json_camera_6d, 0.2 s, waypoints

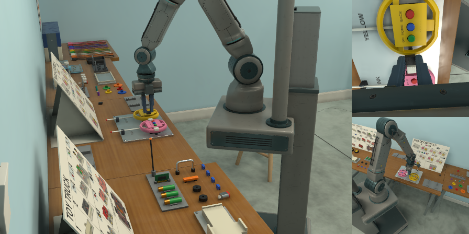R -111 -30 1739, 3 93 37, 95 -13 27, 17. Base. Camera 674, -3 -93 -37
{"arm": {"position": [-0.111, -0.030, 1.739], "rotation": [-0.298, -0.341, 0.892, 0.954, -0.135, 0.267], "gripper": 0.017}, "base": [0.000, 0.000, 0.000]}

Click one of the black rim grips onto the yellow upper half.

{"arm": {"position": [-0.110, -0.025, 1.744], "rotation": [-0.295, -0.343, 0.892, 0.955, -0.135, 0.265], "gripper": 0.007}, "base": [0.000, 0.000, 0.000]}
